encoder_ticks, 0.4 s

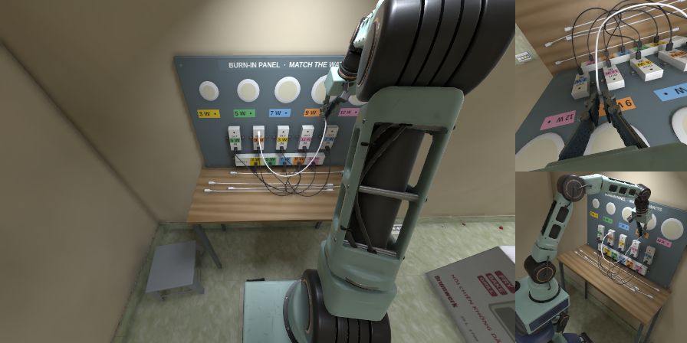R joints 7 23 -14 79 15 59 -24, 631 -150 344, 37 0 -93, 0 100 0, 11. Torso joints 307. Base. Camera 0 133 684, 69 -1 -72, -2 -100 0
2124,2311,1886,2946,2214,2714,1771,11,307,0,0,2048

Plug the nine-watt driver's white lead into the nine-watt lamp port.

2127,2340,1888,2900,2217,2730,1777,0,307,0,0,2048
